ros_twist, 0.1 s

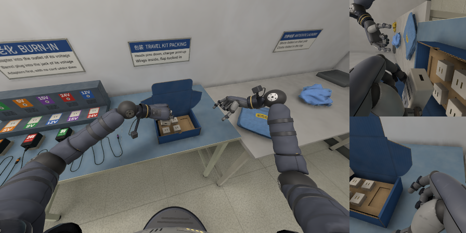R 573 -218 168, -19 64 -74, 96 29 0, 50, tips 15 2 125, 15 92 126, 7 43 74, -10 41 66, -21 39 60. L 565 51 141, 67 -23 -71, 19 97 -13, 28, tips 15 -14 124, 15 -70 125, 6 -45 62, -10 -41 57, -22 -41 51. Head 1 46. Camera 131 2 587, 70 2 -72, 3 -100 0

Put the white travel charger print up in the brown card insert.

right_twist: {linear: {x: 0.000, y: 0.000, z: 0.000}, angular: {x: 0.00, y: 0.00, z: 0.00}}
right_gripper: {position: 0.050}
right_thumb: {thumb_x: 0.000, thumb_y: 0.000, thumb_z: 0.000}
right_index: {index_x: 0.000, index_y: 0.000, index_z: 0.000}
right_middle: {middle_x: 0.000, middle_y: 0.000, middle_z: 0.000}
right_ring: {ring_x: 0.000, ring_y: 0.000, ring_z: 0.000}
right_little: {little_x: 0.000, little_y: 0.000, little_z: 0.000}
left_twist: {linear: {x: 0.075, y: -0.205, z: -0.015}, angular: {x: -0.04, y: 0.03, z: 0.57}}
left_gripper: {position: 0.013}
left_thumb: {thumb_x: 0.000, thumb_y: 0.000, thumb_z: 0.000}
left_index: {index_x: 0.000, index_y: 0.000, index_z: 0.000}
left_middle: {middle_x: 0.000, middle_y: 0.000, middle_z: 0.000}
left_ring: {ring_x: 0.000, ring_y: 0.000, ring_z: 0.000}
left_little: {little_x: 0.000, little_y: 0.000, little_z: 0.000}
head: {pan: 0.00, tilt: 0.00}
